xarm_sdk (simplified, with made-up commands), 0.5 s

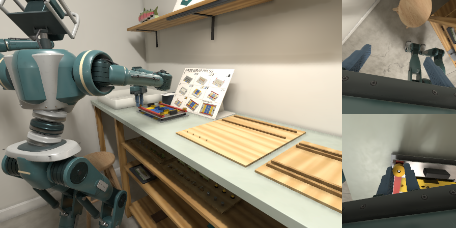R 486 -167 54, -1 0 -100, 95 -31 -1, 23. L 365 369 236, 0 0 -100, 0 -100 0, 110. Base. Camera -602 -726 327, 92 29 -28, 29 -96 -3
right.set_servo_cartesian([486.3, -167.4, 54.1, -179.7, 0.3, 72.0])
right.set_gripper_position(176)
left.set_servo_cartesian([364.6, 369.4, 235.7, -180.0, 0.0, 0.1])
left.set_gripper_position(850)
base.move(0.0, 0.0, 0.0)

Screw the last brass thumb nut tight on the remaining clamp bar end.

right.set_servo_cartesian([487.5, -166.7, 54.1, -179.8, 0.5, 9.1])
right.set_gripper_position(91)
left.set_servo_cartesian([364.7, 369.7, 235.5, -180.0, 0.0, 0.1])
base.move(-0.1, -0.1, 0.0)
